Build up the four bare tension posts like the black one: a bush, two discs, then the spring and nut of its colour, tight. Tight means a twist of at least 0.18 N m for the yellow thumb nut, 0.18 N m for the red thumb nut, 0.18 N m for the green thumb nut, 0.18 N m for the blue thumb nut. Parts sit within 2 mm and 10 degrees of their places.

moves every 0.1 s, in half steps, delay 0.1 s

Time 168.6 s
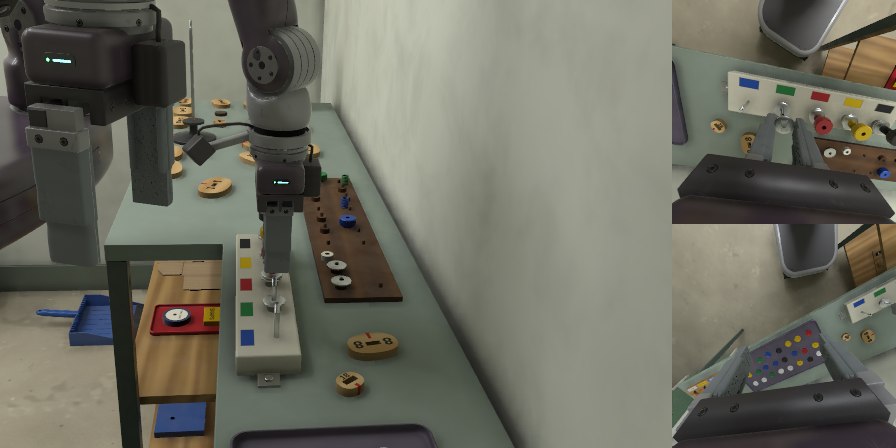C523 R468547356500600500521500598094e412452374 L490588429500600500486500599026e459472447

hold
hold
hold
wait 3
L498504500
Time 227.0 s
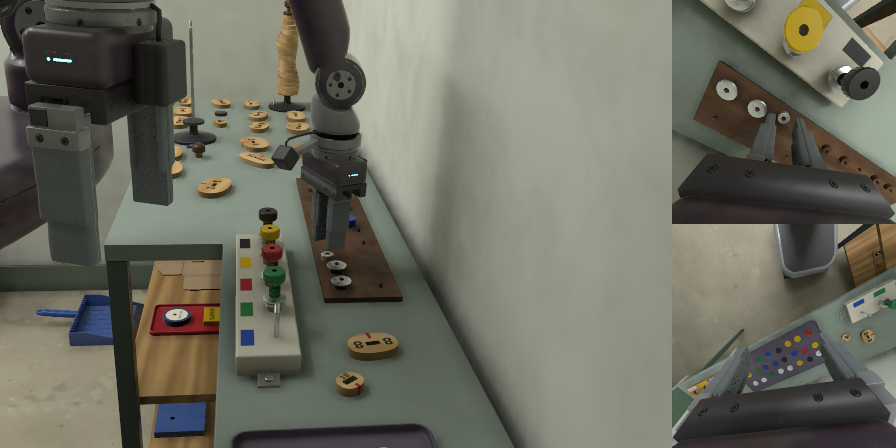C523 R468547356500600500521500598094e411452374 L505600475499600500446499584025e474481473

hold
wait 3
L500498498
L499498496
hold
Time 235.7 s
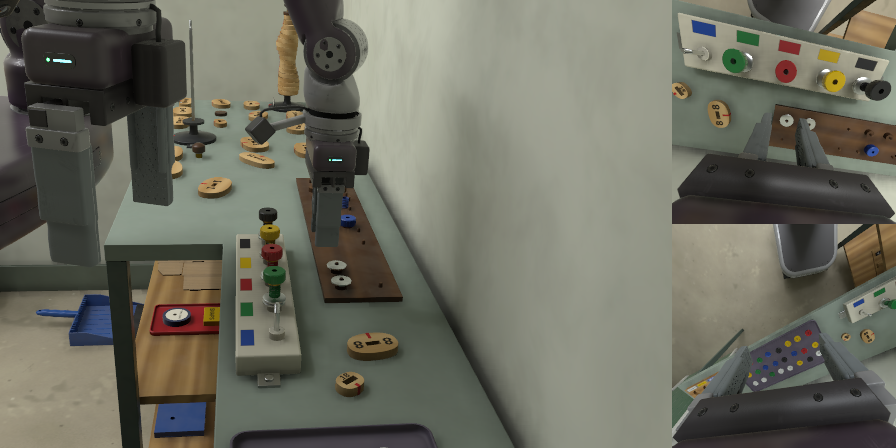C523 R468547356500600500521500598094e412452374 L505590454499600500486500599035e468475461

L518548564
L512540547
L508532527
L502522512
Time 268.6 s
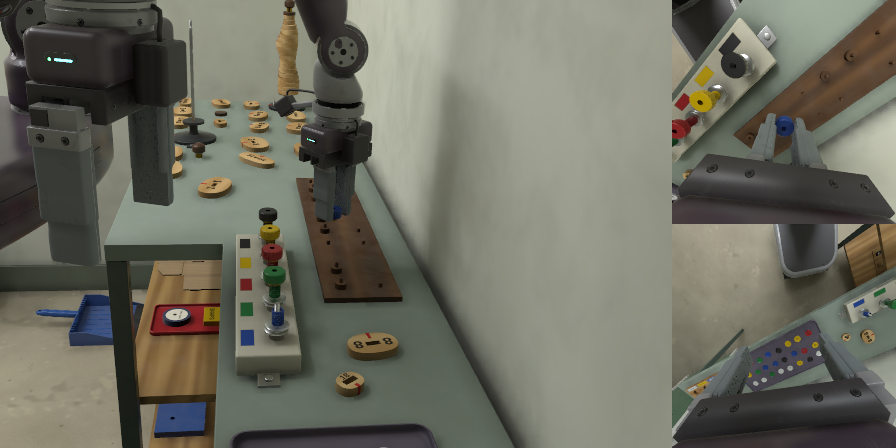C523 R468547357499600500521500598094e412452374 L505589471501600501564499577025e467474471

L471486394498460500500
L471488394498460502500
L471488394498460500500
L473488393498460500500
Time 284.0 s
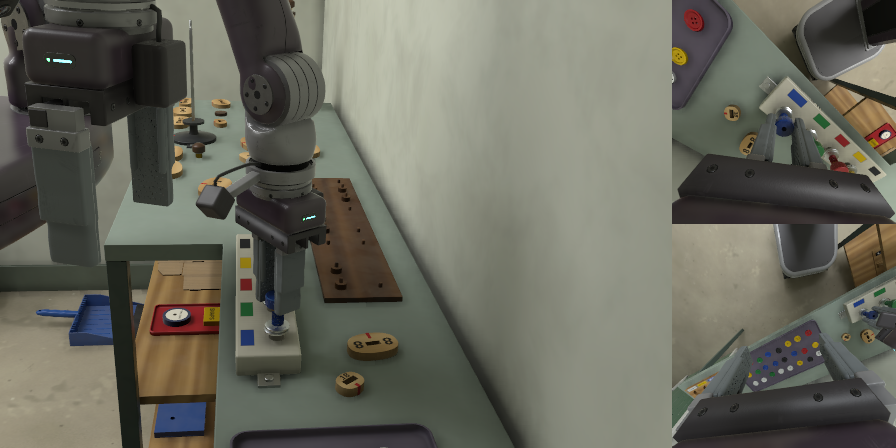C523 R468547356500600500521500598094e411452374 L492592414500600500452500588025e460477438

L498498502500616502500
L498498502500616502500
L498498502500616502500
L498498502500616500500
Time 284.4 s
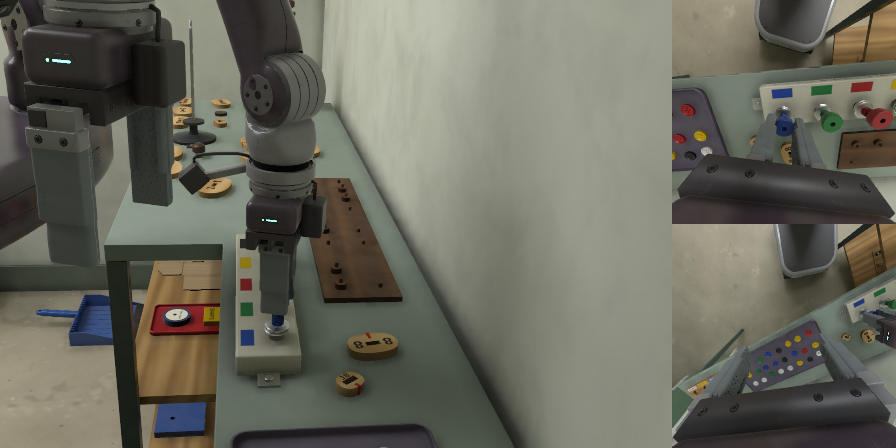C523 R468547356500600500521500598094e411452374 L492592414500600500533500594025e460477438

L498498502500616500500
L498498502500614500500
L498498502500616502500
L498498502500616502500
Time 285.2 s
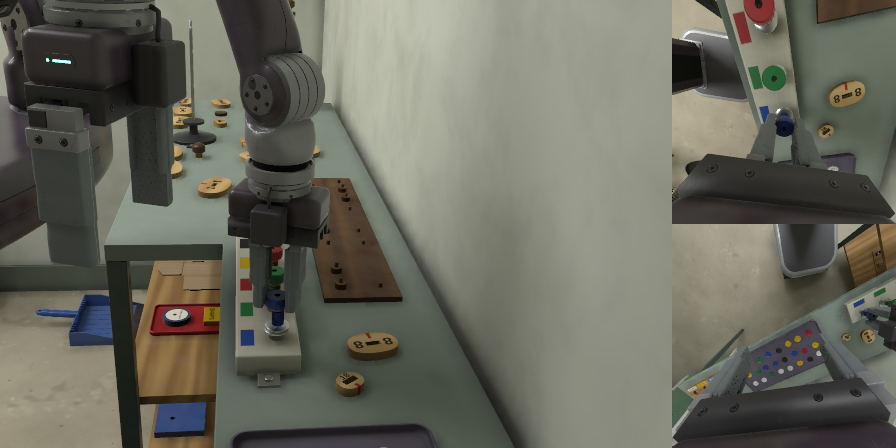C523 R468547356500600500521500598094e412452374 L491592414500600500591500458025e460477438

L498498502500616500500
L498498502500616500500
L500498502500616500500
L500498502500616500500
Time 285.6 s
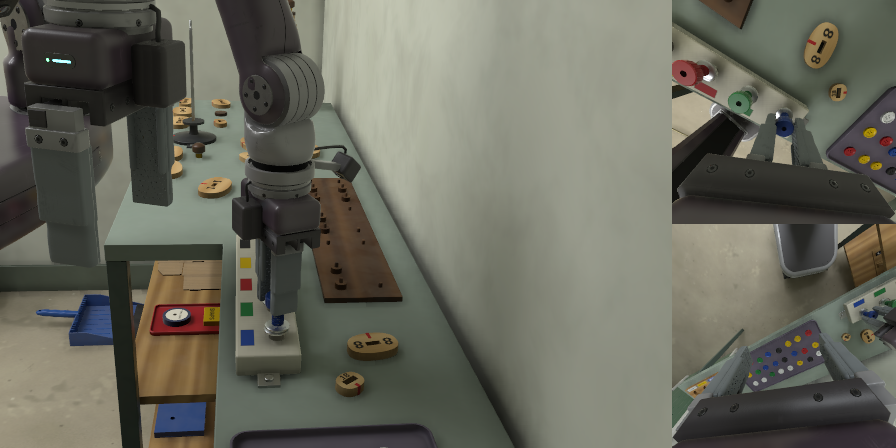C523 R468547356500600500521500598094e412452374 L491592414500600500539500408025e460477438

L500498502500614500500
L500498502500608500500
L500498502500568500500
L500498502500528500500
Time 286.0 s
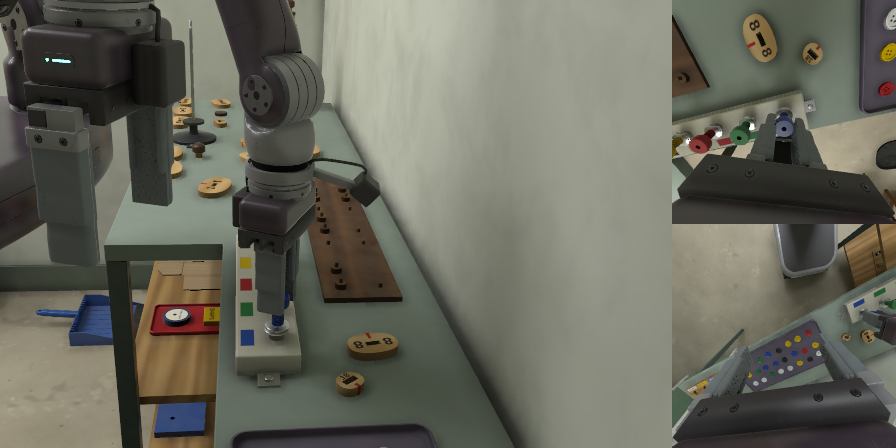C523 R468547356500600500521500598094e412452374 L491592414500600500463500407025e460477438

hold
hold
L500498502500452500510
L500498502500406500508
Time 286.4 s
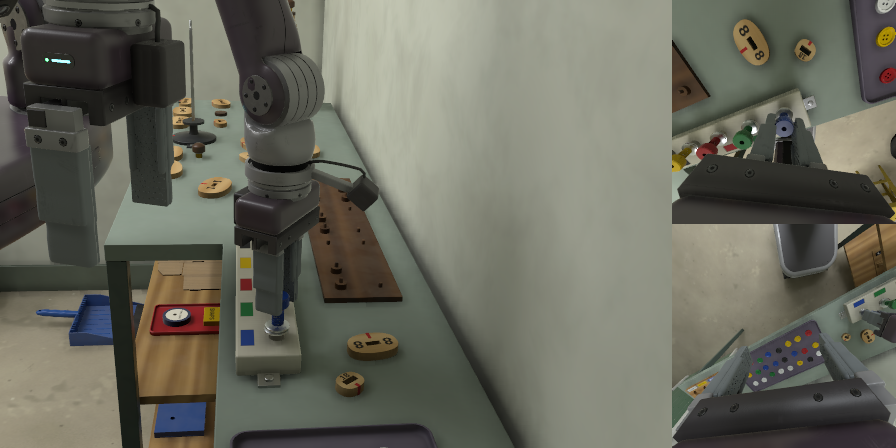C523 R468547356500600500521500598094e412452374 L491592414500600500469500405035e460477438

L498500502500384500500
L498500500500384500500
L498498500500386500500
L498498500502384498500
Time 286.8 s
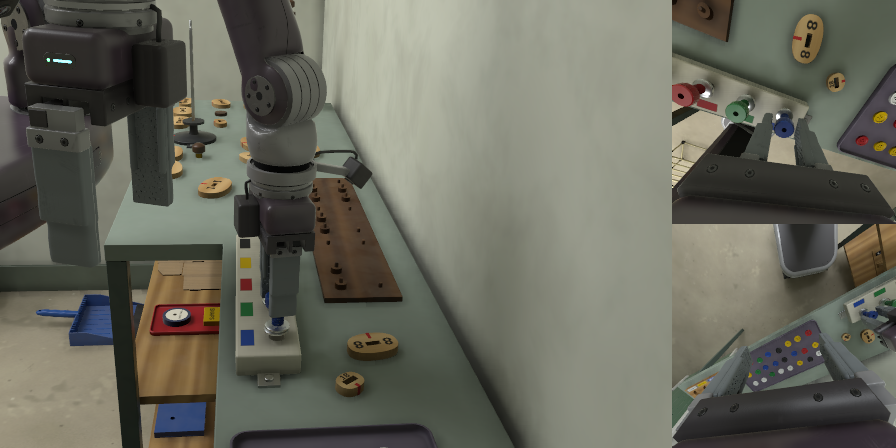C523 R468547356500600500521500598094e412452374 L492592414500600500549500413033e460477438

L498498502502384500500
L498498502500386500500
L498498500500384500500
L496498501500384498500
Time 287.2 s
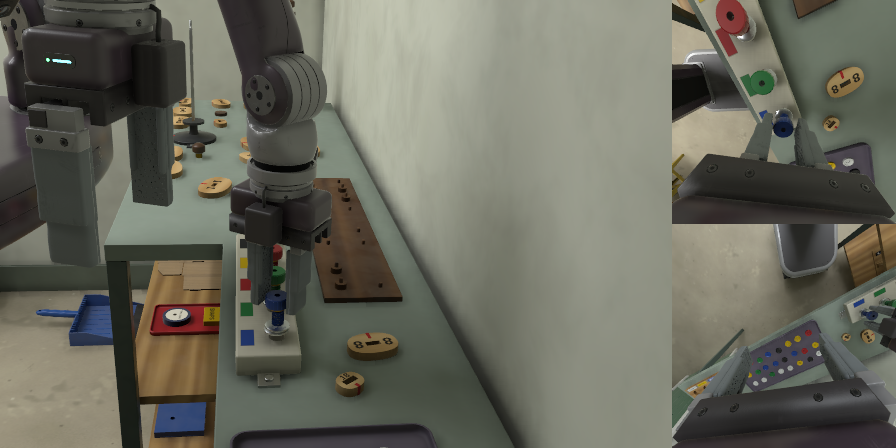C523 R468547356500600500521500598094e412452374 L492592414500600500598500478033e460477438

L498498500500386498500
L498498502500386500500
L498498502500386500500
L498498500500384500500
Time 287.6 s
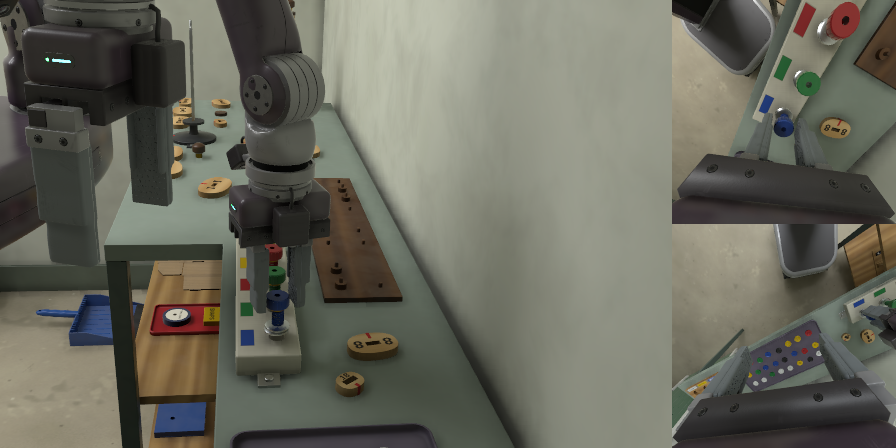C523 R468547356500600500521500598094e412452374 L491592414500600500587500549033e460477438

L498500500500384500500
L498500500500386500500
L498498502500386500500
L498498502500386500500
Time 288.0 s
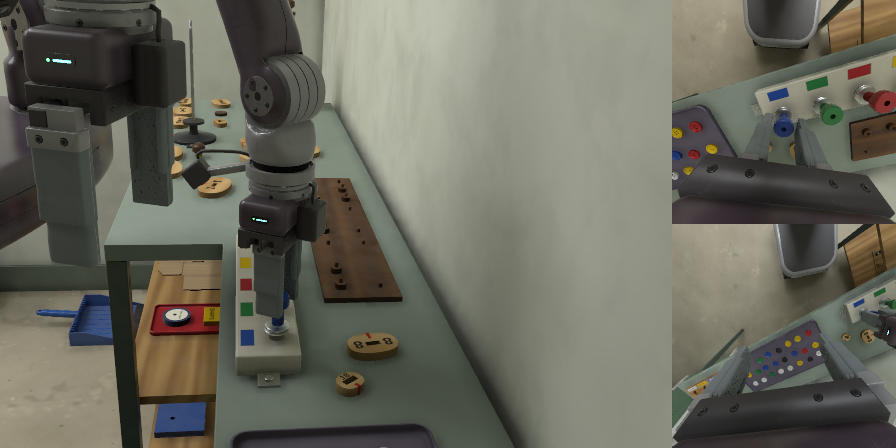C523 R468547356500600500521500598094e412452374 L491592414500600500522500597033e460477438

L498498502500384500500
L498498500500386500500
L498498500500386498500
L498498500502386498500
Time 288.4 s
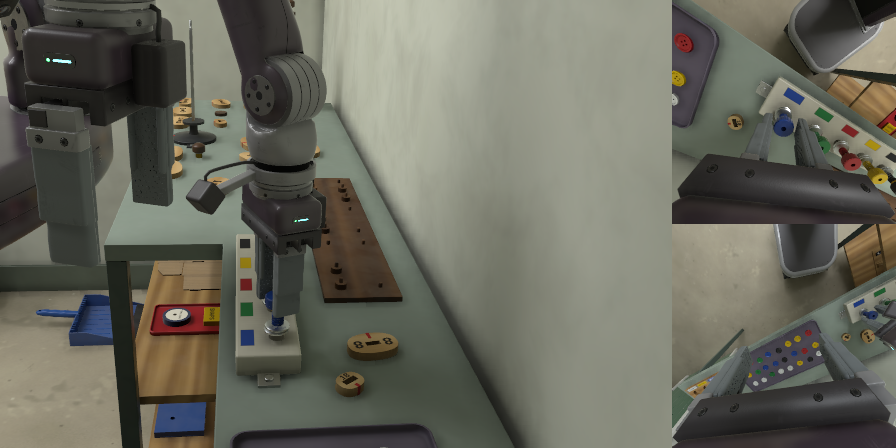C523 R468547356500600500521500598094e412452374 L492592414500600500434500575033e460477438

L498498500500386500500
L498498500500386500500
L498498502500384500500
L498498502500384500500
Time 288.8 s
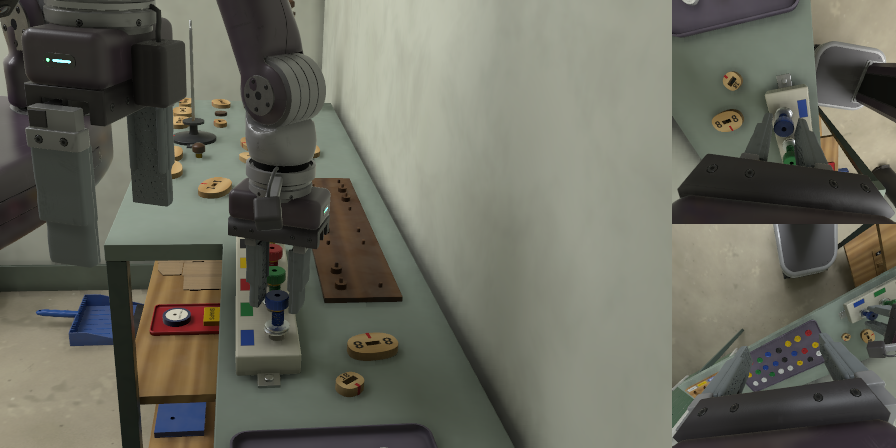C523 R468547356500600500521500598094e412452374 L491592414500600500400500502033e460477438

L498498502500384498500
L498498500502400498488
L498498500500478500500
L500500500500562500500
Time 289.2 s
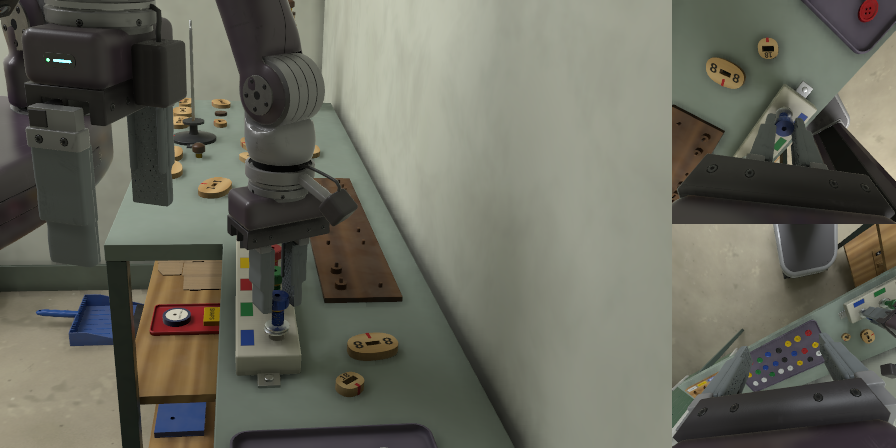C523 R468547356500600500521500598094e412452374 L491592414500600500415500447025e460477438

L500500500500608500500
L500500500500618500495
L498500500498618500500
L498500500498614500500
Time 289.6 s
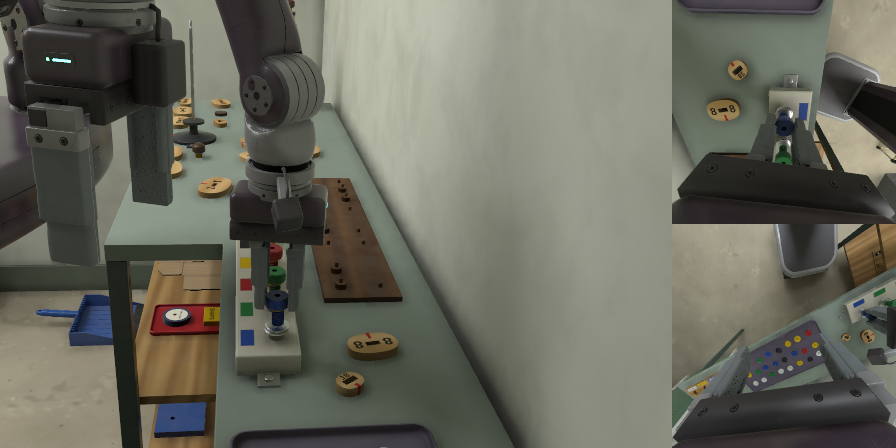C523 R468547356500600500521500598094e412452374 L491592414500600500403500524025e460477438

L498500500500616502500
L498500500500614502500
L498500500500616500500
L498500500500616500500
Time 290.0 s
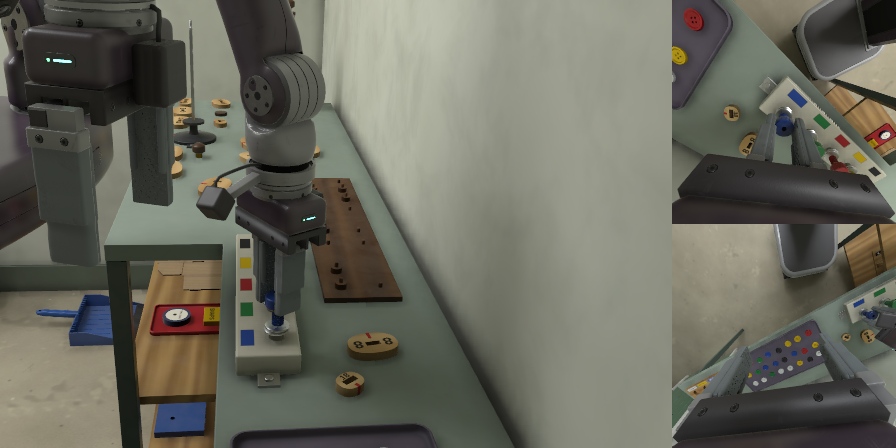C523 R468547356500600500521500598094e412452374 L492592414500600500452500588025e460477438

L498500502500616502500
L498500502500614502500
L498500502500614500500
L498500502500616500500
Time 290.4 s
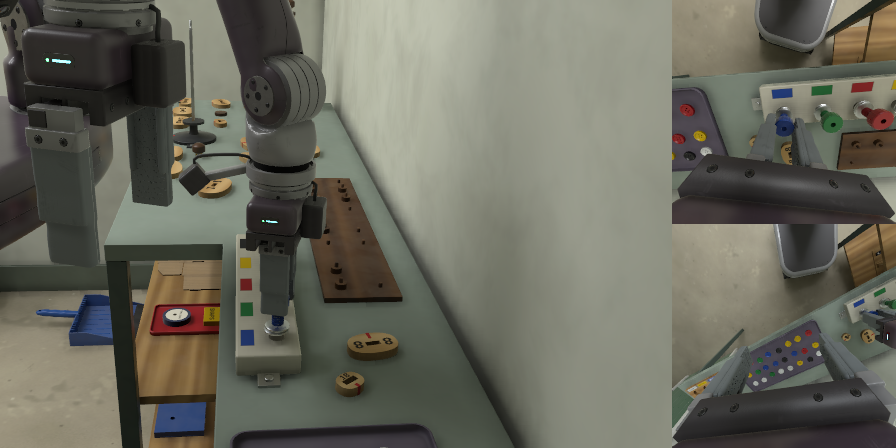C523 R468547356500600500521500598094e412452374 L492592414500600500533500594025e460477438

L498500502500616500500
L498500502500616502500
L498500502500614502500
L498500502500616500500
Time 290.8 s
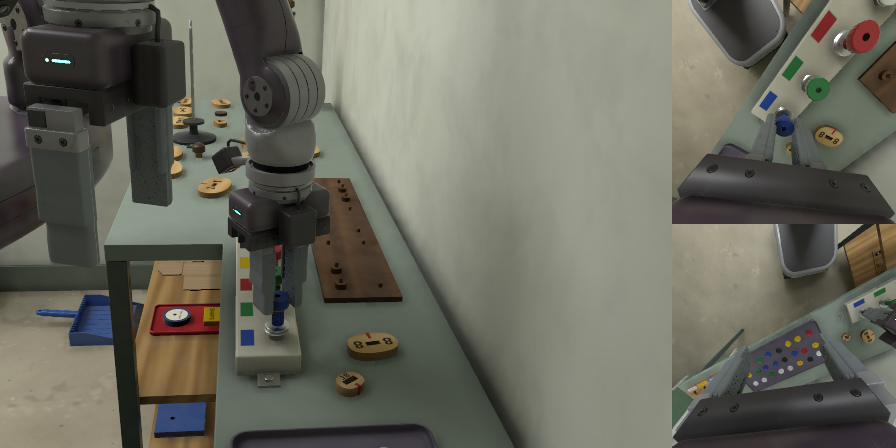C523 R468547356500600500521500598094e412452374 L492592414500600500592500539025e460477438

L498500502498616500500
L498500502498616500500
L499500504500614500500
L499500504500614500500
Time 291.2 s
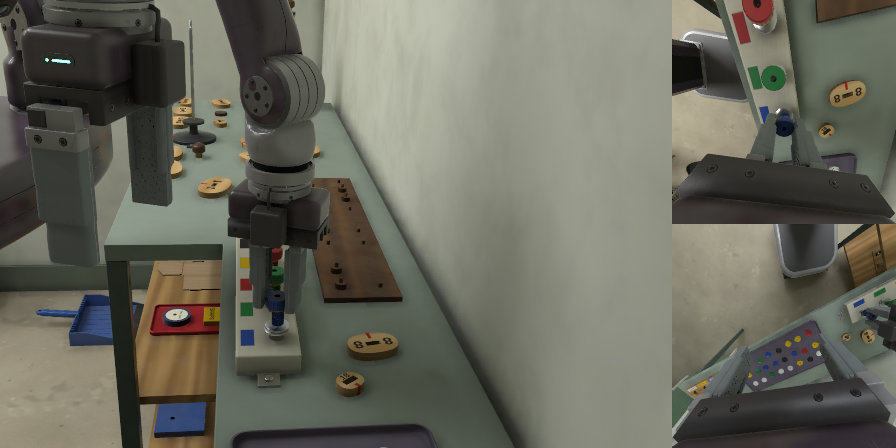C523 R468547356500600500521500598094e412452374 L491592414500600500590500457025e460477438

L499500504500614500500
L500500502500616500500
L500500502500616500500
L500500502500614500500
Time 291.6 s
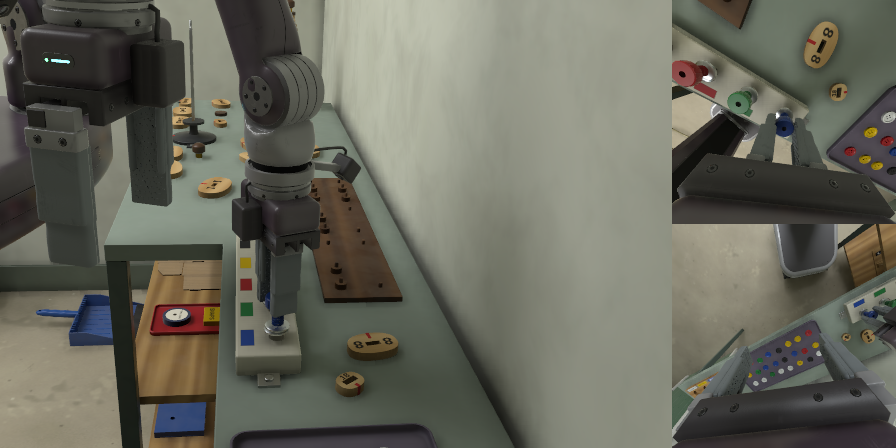C523 R468547356500600500521500598094e412452374 L491592414500600500529500404025e460477438

L500500502500614500500
L500500502500608500500
L500500502500570500500
L500500502500526500500
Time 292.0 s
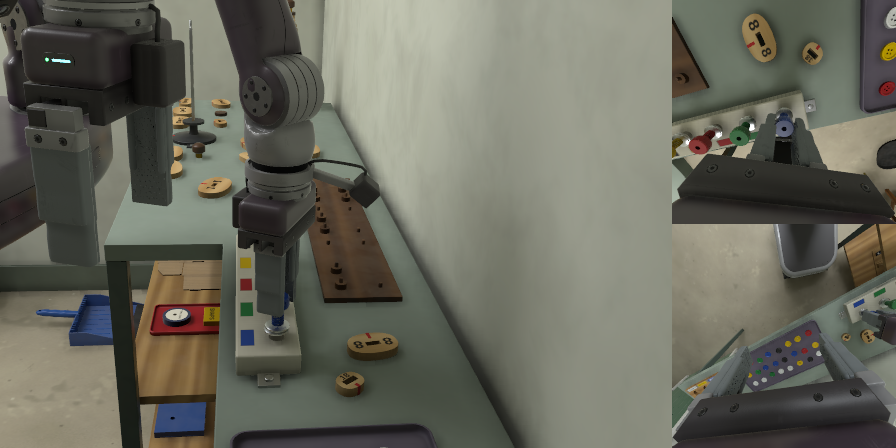C523 R468547356500600500521500598094e412452374 L491592414500600500461500408025e460477438

hold
hold
L500500502500454500510
L500500502500406500508
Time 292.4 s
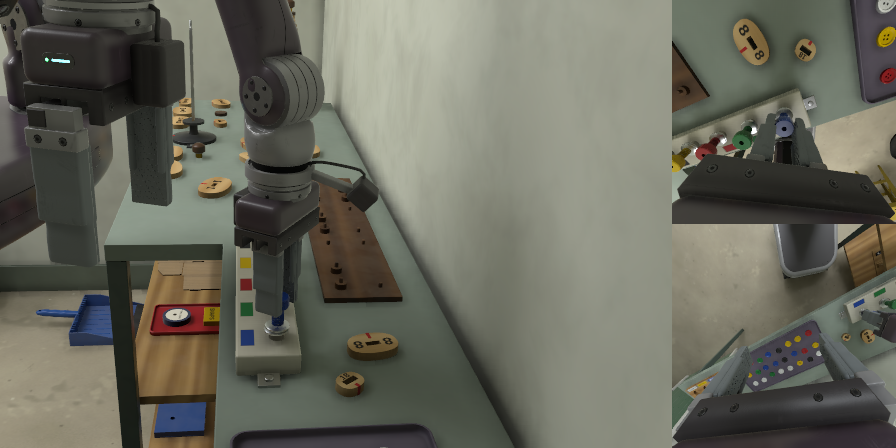C523 R468547356500600500521500598094e412452374 L491592414500600500469500405033e460477438

L500500502500384500500
L498498500500384500500
L498498500502384500500
L498498500502384500500
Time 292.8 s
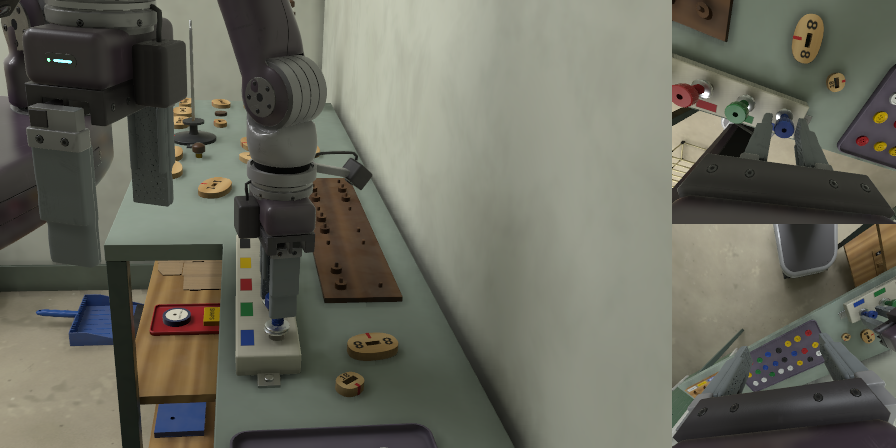C523 R468547356500600500521500598094e412452374 L492592414500600500550500413033e460477438

L498498500500386498500
L498498502500384498500
L498498502500386500500
L498498502500386500500
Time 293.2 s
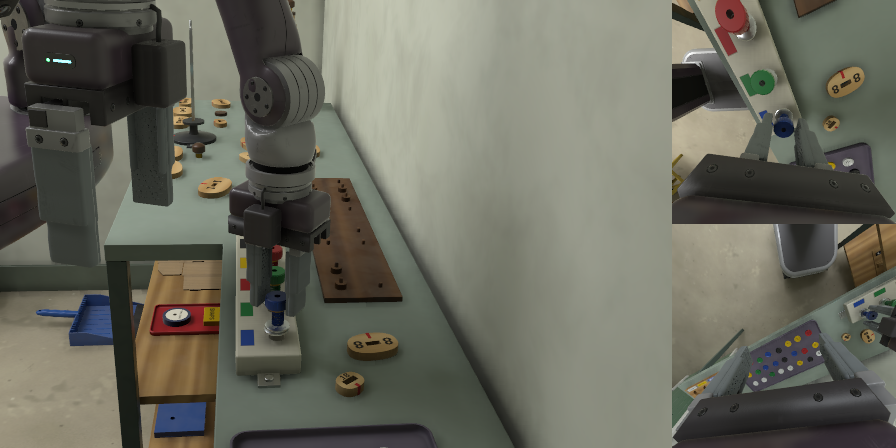C523 R468547356500600500521500598094e412452374 L492592414500600500598500478033e460477438

L498498500500384500500
L498498500500384500500
L498498500500384500500
L498498500502386500500
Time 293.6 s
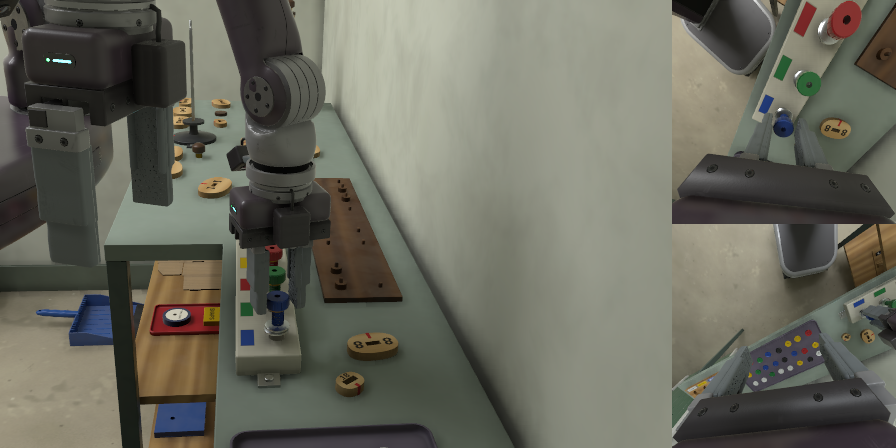C523 R468547356500600500521500598094e412452374 L492592414500600500582500558033e460477438

L498498502500384500500
L498500502500384500500
L498500502500386500500
L498498500500386500500
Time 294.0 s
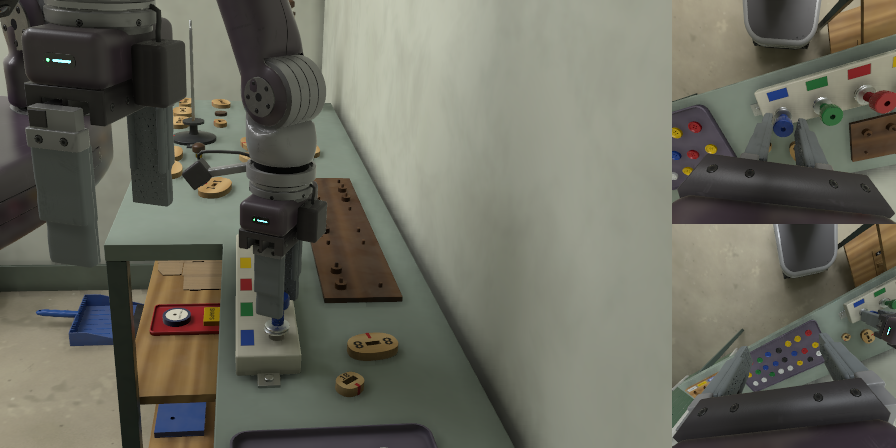C523 R468547356500600500521500598094e412452374 L492592414500600500511500599033e460477438

L498498500500386498500
L498498500500386498500
L498498500500386500500
L498498502500384500500
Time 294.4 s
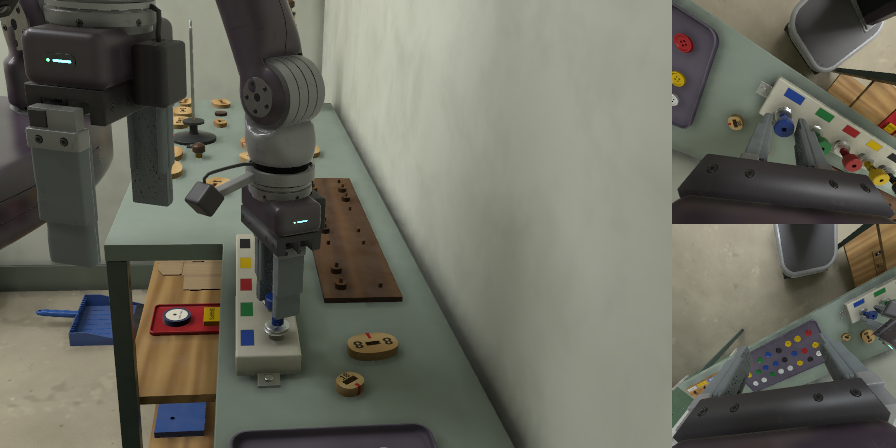C523 R468547356500600500521500598094e412452374 L491592414500600500434500575033e460477438

L498498502500386500500
L498498502500384500500
L498498500500384500500
L498498500502386498500
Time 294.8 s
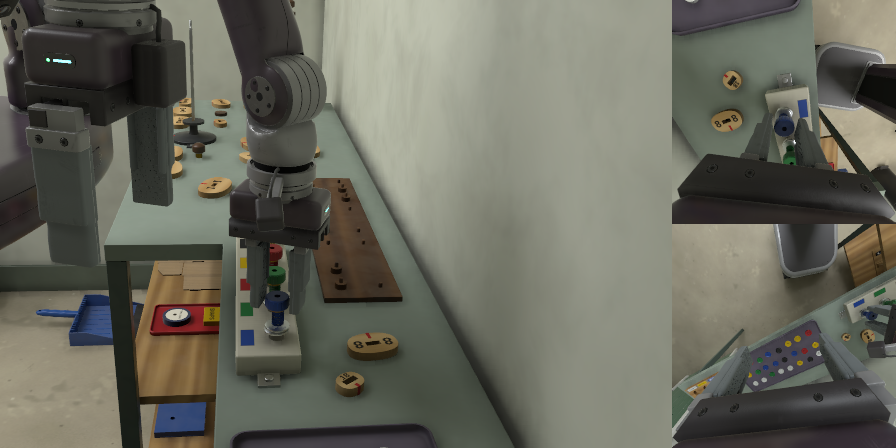C523 R468547356500600500521500598094e412452374 L492592414500600500401500513033e460477438

L498498500502386498500
L498498500500398500467
L498500502500474500500
L498500502500554500500
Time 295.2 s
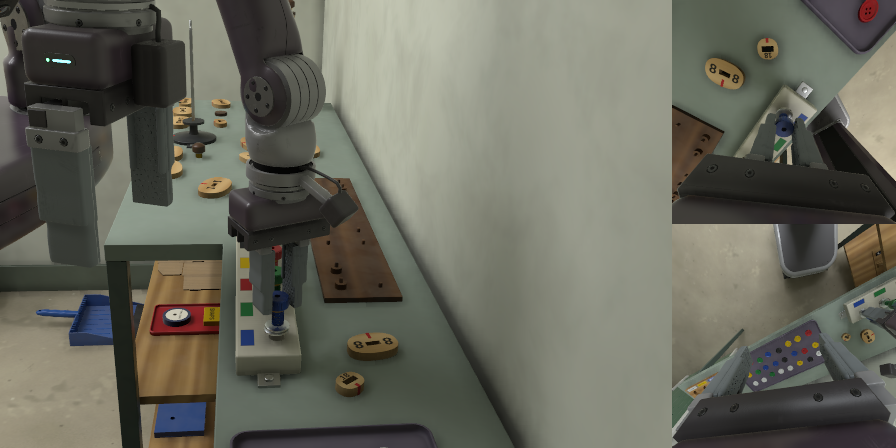C523 R468547356500600500521500598094e412452374 L491592414500600500415500447025e460477438

L498500502500596500500
L498500502500606500500
L498500502500608500500
L498500502498606500500
